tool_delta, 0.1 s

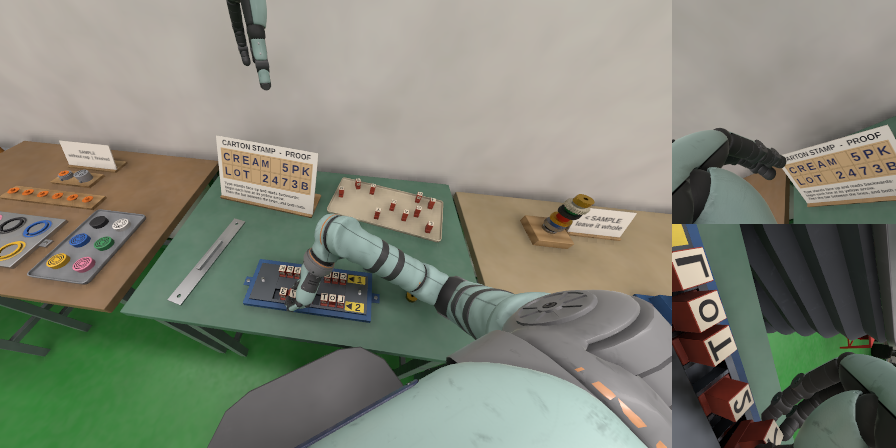R -86 515 208, -54 80 25, -16 19 -97, 13, tips 13 27 104, 21 52 106, 4 52 106. L -101 100 347, 0 100 0, 39 0 -92, 81, tips 13 10 103, 20 -89 104, 5 -89 105. Base. Head -23 47. Camera 571, 2 77 63, 100 -3 0

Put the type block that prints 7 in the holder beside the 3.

R503502500500500500487t502517494i499492498m500491496 L500500500i500500500m500500500 B500500500
